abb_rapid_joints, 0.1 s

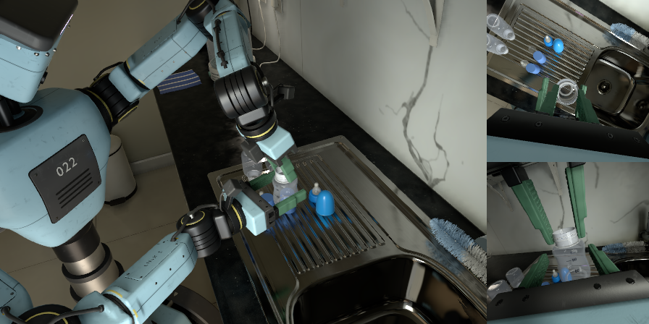R joints 76 10 -96 95 -30 -27 107, 480 207 1014, 49 87 0, 87 -49 0, 76. L joints 127 28 -120 98 104 -86 120, 480 197 1062, 17 29 -94, 87 -50 0, 34. Torso joints 244. Camera 744 -359 1536, -44 68 -58, 88 46 -12
T_ROB_R: MoveAbsJ [75.7,10.0,-96.3,94.9,-30.0,-26.9,106.9], vmax, fine, tool0;
T_ROB_R: g_MoveTo 76.1;
T_ROB_L: MoveAbsJ [127.4,28.3,-120.4,98.0,103.8,-86.3,119.8], vmax, fine, tool0;
T_ROB_L: g_MoveTo 33.9;
Set_torso [244.0];

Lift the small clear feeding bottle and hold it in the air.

T_ROB_R: MoveAbsJ [76.7,10.4,-96.6,94.7,-29.0,-26.3,106.8], vmax, fine, tool0;
T_ROB_R: g_MoveTo 36.0;
T_ROB_L: g_MoveTo 28.0;
